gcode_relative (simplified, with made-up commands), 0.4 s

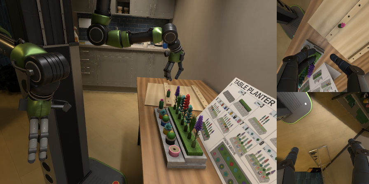R 137 -267 119, 7 -35 -93, 89 -40 22, 126, tips 0 -75 146, 12 74 147, -12 74 147. L 371 363 205, 0 -1 -100, 54 84 -1, 37, tips 0 27 145, 12 -27 147, -12 -26 146. Base. Camera 542 -451 453, -38 83 -40, 89 44 6

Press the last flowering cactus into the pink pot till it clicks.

T2 G91 G1 X-22.1 Y70.6 Z-54.4 A0.0 B0.0 C13.4 S36.8
